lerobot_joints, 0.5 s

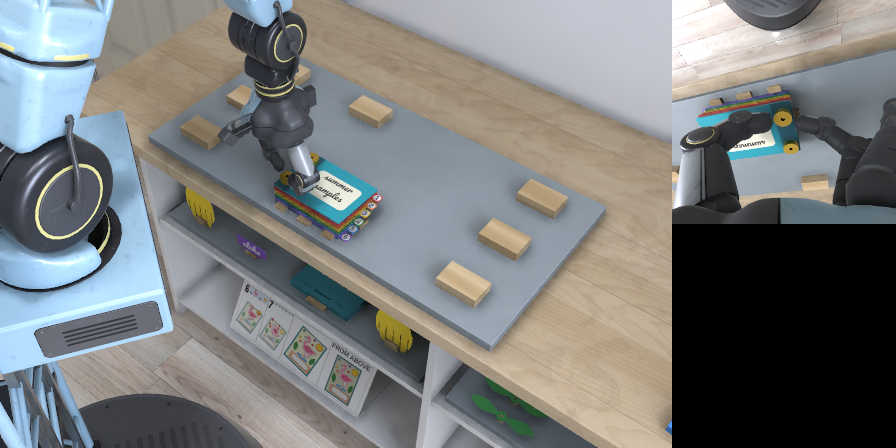R joints -36 25 -4 143 3 9 -77, 403 209 68, 5 1 -100, -28 96 0, 28, tips 0 -27 158, 30 124 157, 0 24 160, -30 124 157. Torso joints 510. Camera 183 -741 973, 21 66 -72, 95 -31 0
{"j1.pos": -35.6, "j2.pos": 24.7, "j3.pos": -3.9, "j4.pos": 143.1, "j5.pos": 3.2, "j6.pos": 9.3, "j7.pos": -77.3, "grip.pos": 18, "thumb_x.pos": 0.0, "thumb_y.pos": -26.6, "thumb_z.pos": 157.9, "index_x.pos": 30.3, "index_y.pos": 124.4, "index_z.pos": 156.7, "middle_x.pos": 0.0, "middle_y.pos": 24.4, "middle_z.pos": 159.8, "ring_x.pos": -30.3, "ring_y.pos": 124.0, "ring_z.pos": 157.1, "t1.pos": 510.2}

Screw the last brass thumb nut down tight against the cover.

{"j1.pos": -35.4, "j2.pos": 24.7, "j3.pos": -3.6, "j4.pos": 143.0, "j5.pos": 2.9, "j6.pos": 9.4, "j7.pos": -77.8, "grip.pos": 13, "thumb_x.pos": 0.0, "thumb_y.pos": -21.6, "thumb_z.pos": 157.8, "index_x.pos": 30.3, "index_y.pos": 124.5, "index_z.pos": 156.6, "middle_x.pos": 0.0, "middle_y.pos": 19.4, "middle_z.pos": 159.8, "ring_x.pos": -30.3, "ring_y.pos": 124.0, "ring_z.pos": 157.2, "t1.pos": 510.2}
